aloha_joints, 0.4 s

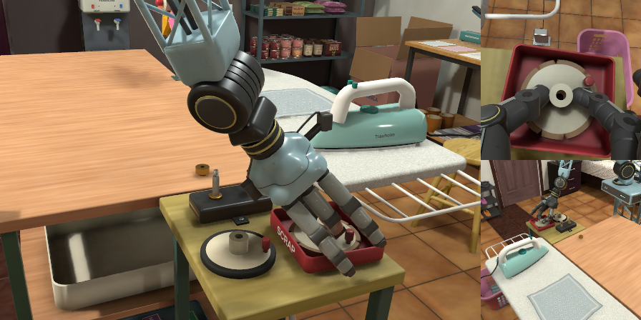R joints 18 36 23 119 -146 12 -140, 786 33 43, 60 7 -80, 18 -98 4, 25, tips 0 -25 176, 30 95 176, 0 23 178, -30 94 176. Torso joints 483. Camera 497 -562 432, 22 88 -41, 97 -23 4
[0.308, 0.626, 0.400, 2.085, -2.543, 0.218, -2.446, 0.16, 0.000, -0.025, 0.176, 0.030, 0.095, 0.176, 0.000, 0.023, 0.178, -0.030, 0.094, 0.176, 0.483]

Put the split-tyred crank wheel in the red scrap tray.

[0.289, 0.560, 0.373, 2.101, -2.515, 0.169, -2.449, 0.28, 0.000, -0.036, 0.175, 0.030, 0.114, 0.165, 0.000, 0.033, 0.178, -0.030, 0.111, 0.168, 0.483]
